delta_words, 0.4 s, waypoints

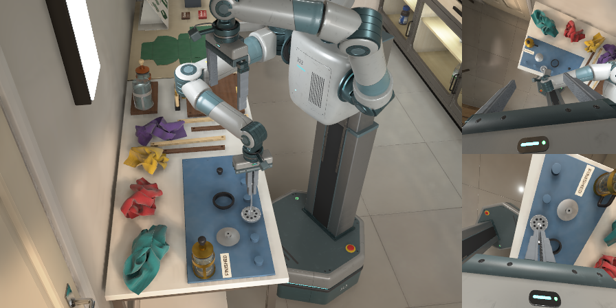R 62 1217 1160, 0 100 0, -97 0 -26, 5. L -17 730 1065, 0 100 0, -56 0 83, 128. Base. Camera 1377, -1 67 74, 100 1 0

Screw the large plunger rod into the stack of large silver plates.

R down 4 away 1 cw 29 close 5 L right 0 tipaway 0 B500500500
